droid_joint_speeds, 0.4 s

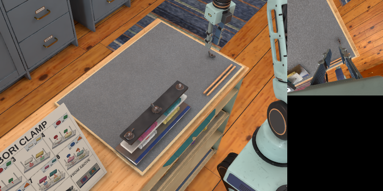R joints 31 35 -6 95 5 51 -24, 456 -305 123, 0 1 -100, -27 -96 -1, 31. Torso joints 311. Base. Camera -1 648 1064, 40 -47 -79, -75 -66 0

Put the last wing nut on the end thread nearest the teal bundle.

[0.12, 0.31, 0.05, -0.11, -0.01, -0.20, -0.27, 0.78, 0.000, 0.000, 0.000, 0.000]
